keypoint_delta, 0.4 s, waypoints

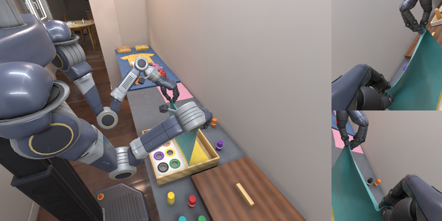R 123 458 467, 10 97 20, 45 -22 86, 0, tips 12 40 123, 21 48 125, 3 47 126, -13 47 122, -27 49 109. L 28 467 665, 22 97 -5, -95 23 23, 0, tips 16 -44 123, 22 -58 126, 4 -53 125, -13 -50 122, -27 -52 109. Base. Camera 750, 0 63 78, 100 1 0

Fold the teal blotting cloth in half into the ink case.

R501524502499500495499501496t508530484i497479489m502489494r500500500l500500500 L502522499496500501496501501t500488495i499511496m500505498r500500500l500500500 B500500500
